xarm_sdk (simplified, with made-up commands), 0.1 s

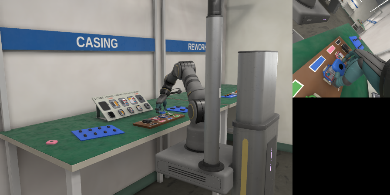R 441 -221 39, 0 1 -100, 3 100 1, 21, tips 14 15 90, 14 62 91, 6 37 57. Base. Camera -432 948 364, 64 -76 -15, -77 -64 -2
arm.set_servo_cartesian([441.2, -221.1, 38.9, 179.6, 0.0, 178.3])
arm.set_gripper_position(226)
arm.move_thumb(13.8, 15.4, 90.5)
arm.move_index(14.2, 62.3, 91.4)
arm.move_middle(5.6, 36.7, 57.5)
base.move(0.0, 0.0, 0.0)

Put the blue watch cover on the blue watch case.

arm.set_servo_cartesian([439.0, -236.7, 32.5, 179.9, -0.2, 179.9])
arm.set_gripper_position(202)
arm.move_thumb(13.7, 16.5, 90.0)
arm.move_index(14.5, 59.4, 90.8)
arm.move_middle(5.6, 36.6, 57.8)
